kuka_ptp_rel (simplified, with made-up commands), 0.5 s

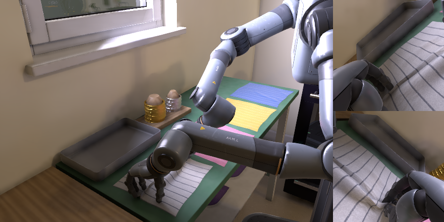R joints 72 -8 -88 64 -145 84 -71, 414 210 797, 0 0 -100, 98 -22 0, 0, tips 18 51 118, 25 63 124, 6 67 125, -14 59 121. L joints -14 35 5 108 48 -58 -19, 467 403 796, 1 -1 -100, -95 32 -2, 56, tips 16 -8 123, 26 -75 125, 6 -86 124, -15 -70 121. Torso joints 690. Base. Camera 182 950 1344, 34 -84 -43, -93 -36 -3

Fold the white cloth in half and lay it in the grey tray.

R: PTP_REL {A1 -0.02, A2 -0.02, A3 0.02, A4 -0.10, A5 0.01, A6 -0.06, A7 -0.06}
R: GRIP(0.3)
L: PTP_REL {A1 0.03, A2 -0.01, A3 -0.05, A4 -0.08, A5 -0.01, A6 0.03, A7 -0.01}
L: GRIP(37.7)
L: SET_thumb({thumb_x 0.3, thumb_y -4.8, thumb_z -0.1})
L: SET_index({index_x 0.4, index_y -3.7, index_z -0.6})
L: SET_middle({middle_x 0.0, middle_y -1.1, middle_z -0.1})
L: SET_ring({ring_x 0.9, ring_y 9.5, ring_z -0.9})
